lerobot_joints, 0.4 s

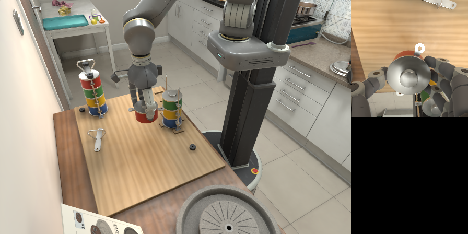R joints -53 34 -28 107 9 52 81, 514 268 210, 0 1 -100, 13 -99 -1, 77, tips 0 -52 175, 30 37 178, 0 48 178, -30 38 178. Torso joints 856. Base. Camera 569 918 701, -19 -74 -64, -97 24 1
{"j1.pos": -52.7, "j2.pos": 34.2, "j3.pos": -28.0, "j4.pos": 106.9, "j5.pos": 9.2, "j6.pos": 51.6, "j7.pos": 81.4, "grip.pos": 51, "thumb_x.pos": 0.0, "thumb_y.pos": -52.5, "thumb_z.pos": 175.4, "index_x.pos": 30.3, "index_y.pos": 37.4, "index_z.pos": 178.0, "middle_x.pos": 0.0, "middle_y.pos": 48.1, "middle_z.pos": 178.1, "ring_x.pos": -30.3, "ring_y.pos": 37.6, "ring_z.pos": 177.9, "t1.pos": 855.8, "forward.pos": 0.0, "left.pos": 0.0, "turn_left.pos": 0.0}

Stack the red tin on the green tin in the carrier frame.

{"j1.pos": -57.5, "j2.pos": 28.9, "j3.pos": -35.2, "j4.pos": 110.8, "j5.pos": 7.5, "j6.pos": 55.2, "j7.pos": 95.0, "grip.pos": 41, "thumb_x.pos": 0.0, "thumb_y.pos": -26.7, "thumb_z.pos": 171.5, "index_x.pos": 30.3, "index_y.pos": 22.8, "index_z.pos": 175.0, "middle_x.pos": 0.0, "middle_y.pos": 34.5, "middle_z.pos": 176.9, "ring_x.pos": -30.3, "ring_y.pos": 22.0, "ring_z.pos": 174.8, "t1.pos": 855.8, "forward.pos": 0.0, "left.pos": 0.0, "turn_left.pos": 0.0}
